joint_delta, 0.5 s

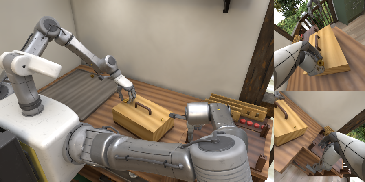R joints 42 122 -56 122 -82 31 -163, 446 -441 176, 0 0 -100, 100 9 0, 70, tips 12 8 134, 25 94 136, 6 94 135, -11 94 131. L joints 115 41 -131 102 2 19 96, 568 -23 126, 0 0 -100, -8 100 0, 27, tips 15 -29 134, 25 -73 135, 6 -71 135, -11 -69 131. Torso joints 643. Base. Camera -247 -572 866, 71 41 -57, 49 -87 -2

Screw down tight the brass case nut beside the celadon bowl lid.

R500498503500497503504501t500499500m500500500r500500500 L578477445657639160732503t500501500i500499500m501497501r500495500 B500500500
